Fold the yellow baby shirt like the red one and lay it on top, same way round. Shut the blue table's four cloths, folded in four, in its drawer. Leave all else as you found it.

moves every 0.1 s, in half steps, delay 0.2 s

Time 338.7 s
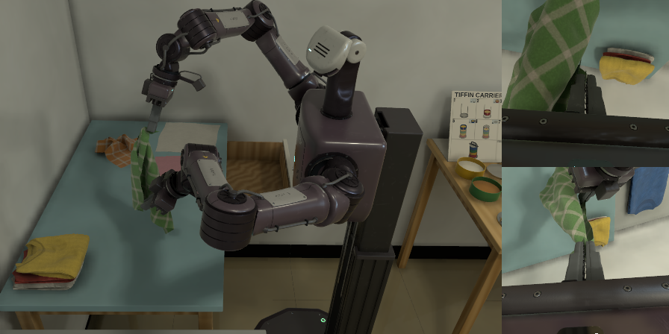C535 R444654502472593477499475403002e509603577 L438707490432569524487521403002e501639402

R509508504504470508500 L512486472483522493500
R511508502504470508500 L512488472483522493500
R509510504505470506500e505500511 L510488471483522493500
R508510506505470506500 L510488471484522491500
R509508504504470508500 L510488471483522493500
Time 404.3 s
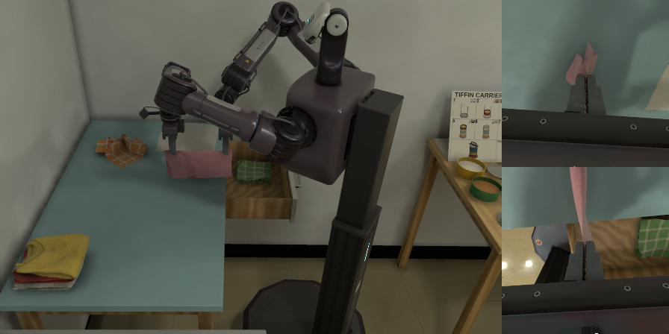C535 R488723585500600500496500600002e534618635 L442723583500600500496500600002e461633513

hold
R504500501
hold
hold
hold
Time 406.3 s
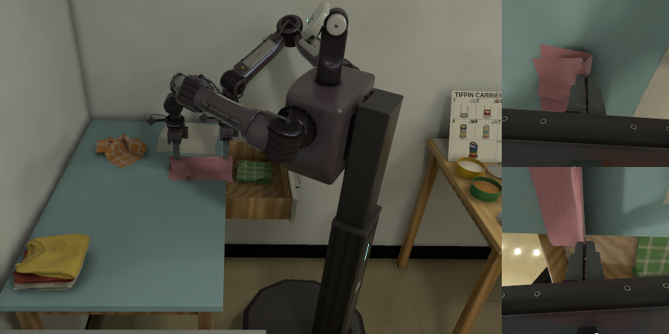C535 R488745608501595470496530595002e545638659 L442745606501600492496508600002e471649547

R501526527487500498500e510540517 L501526527
R502524526488500499500e506528509 L500524524499500502500
R501514516493500500500 L501512513
hold
hold
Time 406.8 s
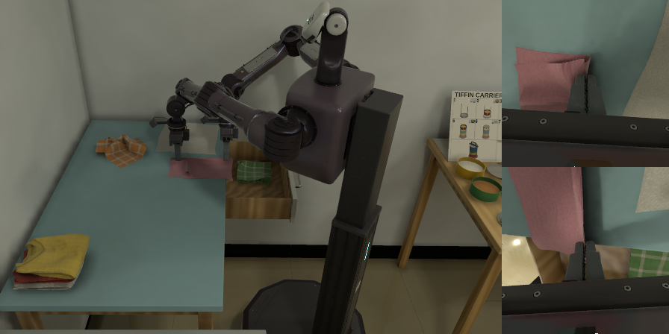C535 R488752616502591459496541591002e549647664 L441752615500599489496511599002e482660560

hold
hold
hold
hold
R502498497500500500510 L502498494500500500510
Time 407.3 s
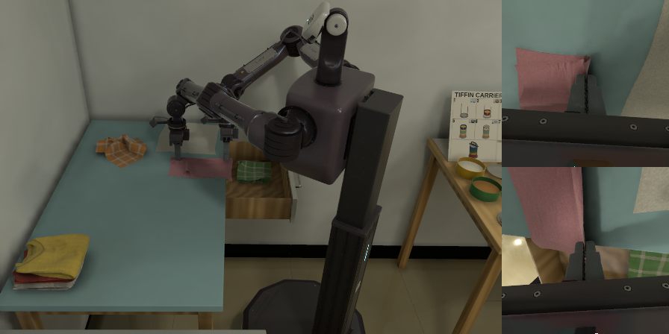C535 R487752616502591459496541591002e549647663 L441752614500599489496510599002e482660560

R502496497500500500513 L503498492500500500512
R502496497 L503496492
hold
hold
R501494498 L505494493
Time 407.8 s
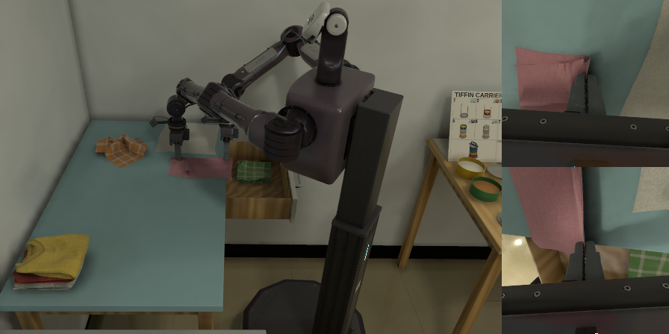C535 R488752616502591459496541591015e549647664 L441752614500599489496511599009e482660560

R499480504 L505480496
R499466512 L504464498
R500460517 L507456497
R503462514500502500500 L506456495
R506474502495512504500 L502464482503500499500
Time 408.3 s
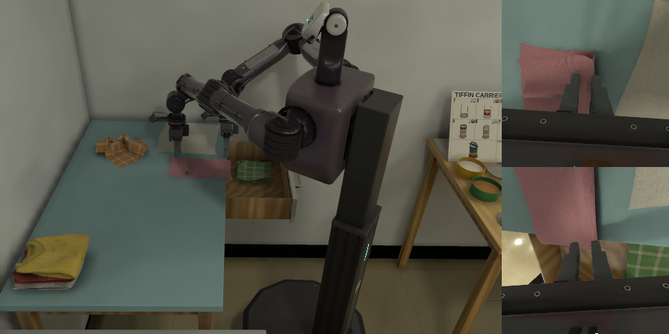C535 R487746619501591459496541591015e551643664 L441745615500599489496511599014e482656560

R511488491492522509504 L502472472507500500503
R515494486489528512500 L502472470510500500500
R516492484488528511506 L502472470510500500504
R516490487488528511500 L503472471507500500500
R515492489486530513506 L502472472507500500500
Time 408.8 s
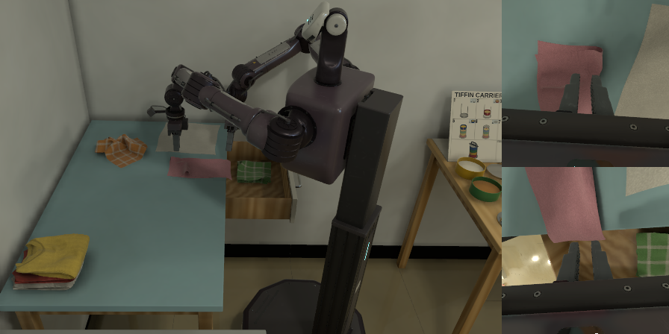C535 R490742617486587453511548587017e566646671 L441737610500600496496504600018e471646546

R515494489486530513500 L502472472508500498500e479476454
R514492487488528511500 L502472472508500498503
R514490487488528511500 L500472471509500501500
R514490487488528511504 L499474470509500501500
R515492489488528511500 L500474471508500498500
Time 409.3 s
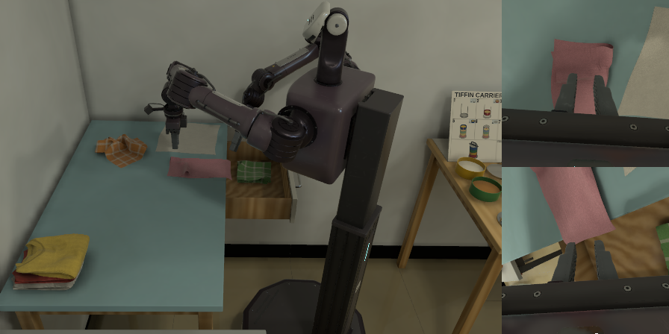C535 R495740615461577450529562573027e584653675 L441728602499600504496496600021e464639532

R515494489488528511500 L501474474507500500500
R512500489489528512500 L501478477504500501500
R508506488490526510503 L500482478503500499500
R508510488489526509500 L498484479
R508512488488526511500 L496486481503500499500
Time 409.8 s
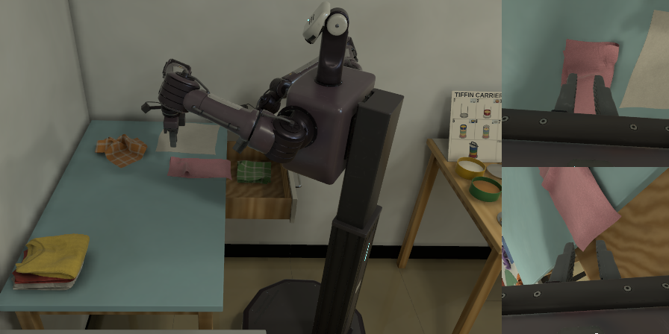C535 R497740612441567456539572557030e598659675 L441723596499600509496491599021e461635520

R508510488489526512500 L498486482
R508510488490526510503 L499484480
R509510487489526509500e512526496 L501484481
R508510488488526511500e508530496 L499486480503500499500
R508510491489526512500e501530496 L499486480
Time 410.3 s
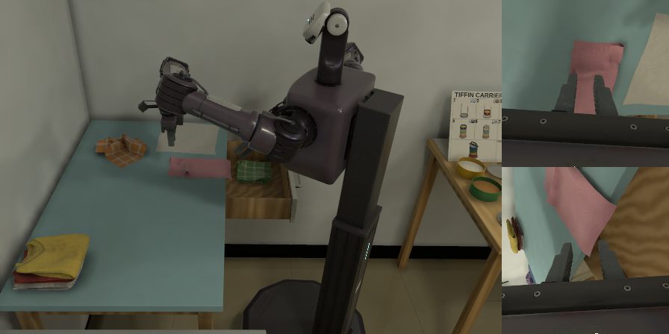C535 R499743610426557465544581539033e604665673 L440719592499599510496490599021e461634514

R508510491490526510504 L499484480
R510510490489528509500 L501484481502500501500
R508510488488528511500e487548494 L499486480
R510510490489526512500e484552491 L499486480503500499500
R510510492489526512500 L499484480
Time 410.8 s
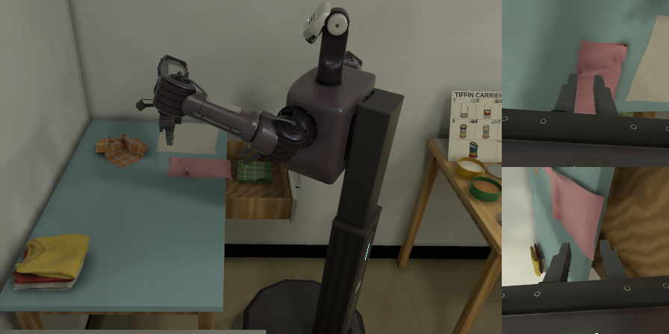C535 R502746607413545481543589517037e603675672 L439715587499599513496487599021e460632508

R508510491489528512500 L499484480
R509510494490526510503 L498486482502500501500
R507504497494516505500
hold
R501498498
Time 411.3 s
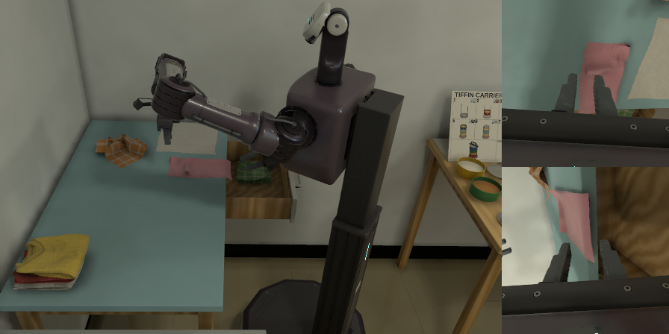C535 R504749606407537496537593501037e598688668 L439712583499599514496486599021e461631503

hold
hold
L502498497
hold
hold
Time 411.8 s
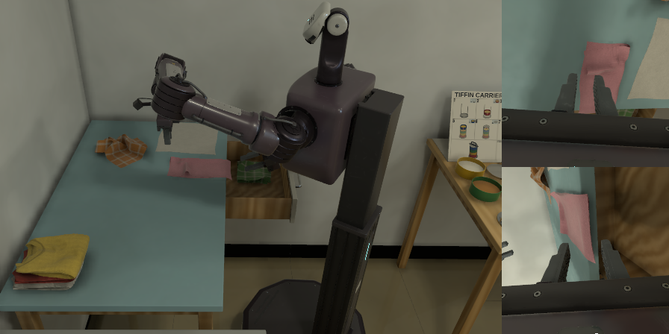C535 R504749606407537496537593501040e597689668 L439712583499599514496486599021e461631503

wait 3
R499498497 L499500497
R498498496
hold
R501498498
hold
R497502498
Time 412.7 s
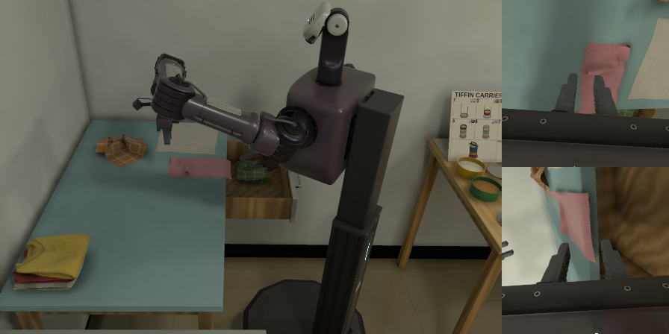C535 R503748606407537496537593501040e597689668 L439712583499599514496486599021e461631503

R473514496
R447526495
R447524495
R459516496
R466512496
R471510497
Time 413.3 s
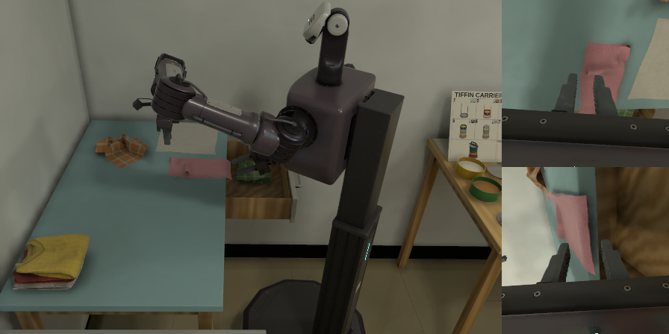C535 R493753605407537496537593501040e589694666 L438712583499599514496486599021e461631503

R482506498
R496500499500500500490
hold
R504496498500500500480
R502494497
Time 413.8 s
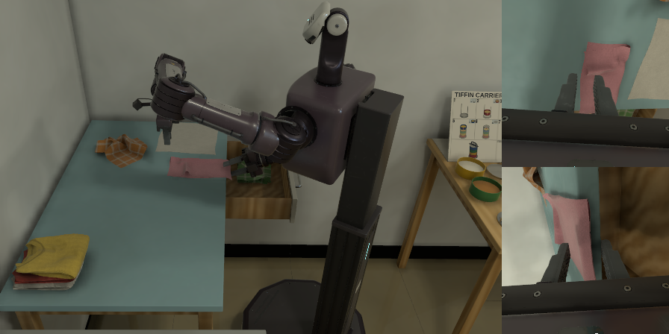C535 R488755605407537496537593501040e586695666 L439712583499599514496486599021e461631503

R501494498500500500470
hold
R501496498500500500485
R501494498
R498494499e491494503
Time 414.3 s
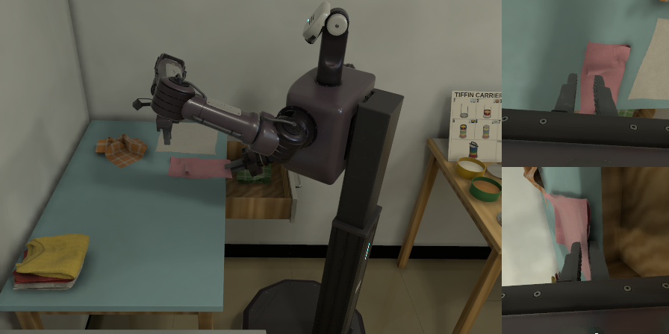C535 R488755605408538496538593501005e586694666 L439712583499599514496486599021e461631503

hold
L501498498
hold
hold
hold
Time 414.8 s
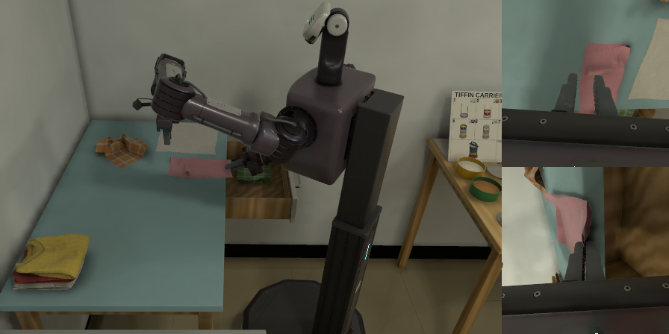C535 R488754605407538496538593501002e585694666 L439712583499599514496486599021e461631503

R500496500501500498500
R497480498501500491500
R495462497501500484500
R495454497500500478500
R497456498500500478500
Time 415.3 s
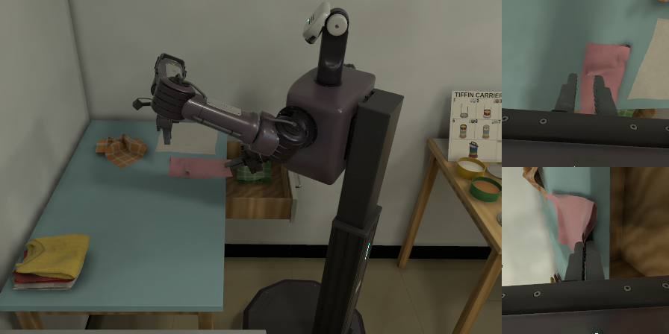C535 R487750605410544496544590502002e586690668 L439712583499599514496486599021e461631503

R500472500502500487500
hold
hold
hold
R496486495500498490500e484472509
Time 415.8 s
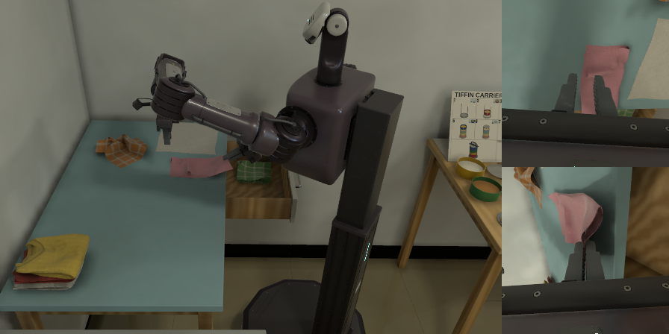C535 R486744605415553497553585502002e587684671 L439712583499599514496486599021e461631503

R492472494501498481500e478460511
R491468496500500478500e470456511
R491470499500500478500e455458505
R491468499501500477500e437460503
R493468500501500477500e427458496
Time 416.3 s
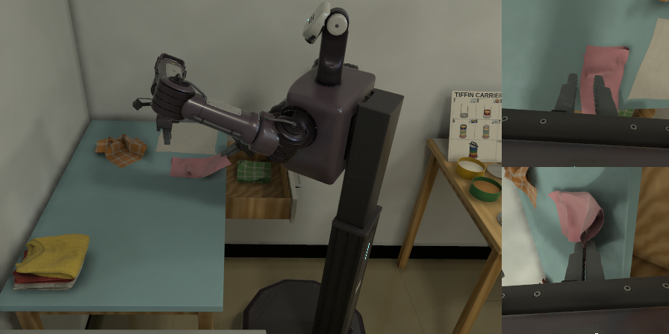C535 R484737604423564496564577503002e580675673 L439712583499599514496486599021e461631503

R490464500502500472500e413452489
R487456498503500468500e405448479
R486450500502502465500e412434473
R487448498503502463500e418426468
R492450497502500465500e439424468
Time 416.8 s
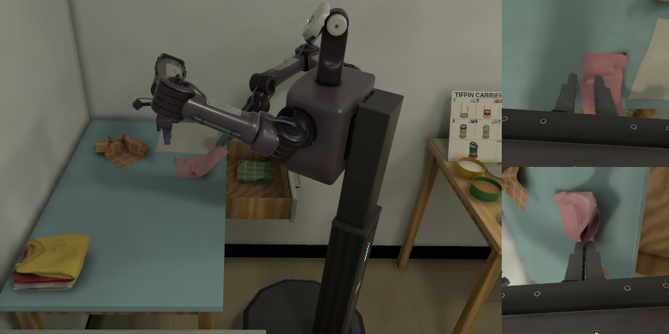C535 R480726605442582497582558503002e559661670 L439712583499599514496486599021e461631503

R498454496499498470500e464432475
R501456498497498473500e479440481
R504458498494498474500e483444479
R506458499495498475500e484446477
R503458499495498475500e483446471
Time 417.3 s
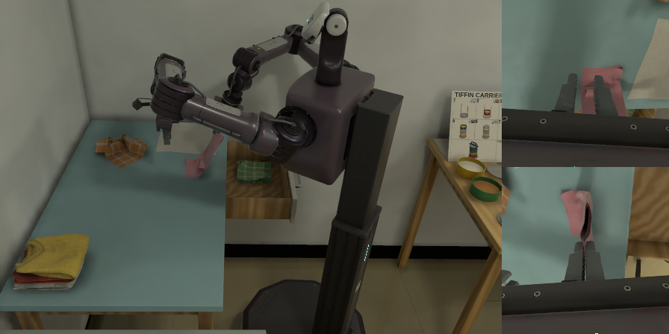C535 R478713604468595495595532504002e549642662 L439712583499599514496486599021e461631502

R501458498495498475500e482444466
R503456499495498475500e482448463
R510462500499490480500e490452469
R522474500502478489500e503456478
R528482502505472496500e513460485
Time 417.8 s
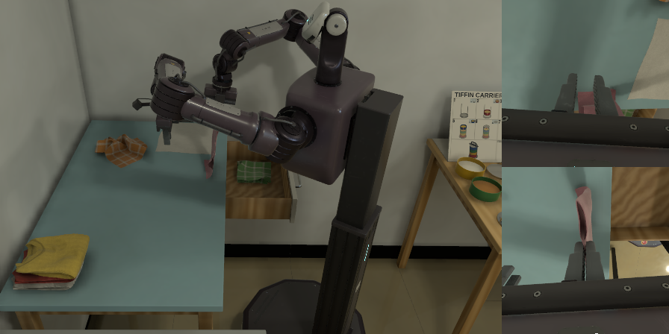C535 R479701604491599491599510510002e545627654 L438712583499599514496486599021e461631502

R531484504507470497500e516460484
R531484504507468497500e517458483
R528484505505468496500e516458480
R527484504506468495500e518460478
R527482504508468496500e516466480
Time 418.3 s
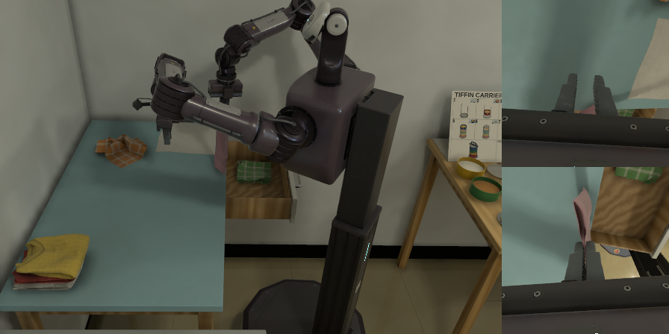C535 R486697605496600495593506536002e551615650 L439712583499599514496486599021e461631502

R528482502507470497500e514476487
R529484503505470496500e508488496
R531490504505468496500e508498503
R530496506503466499500e514500507
R530500506500466500500
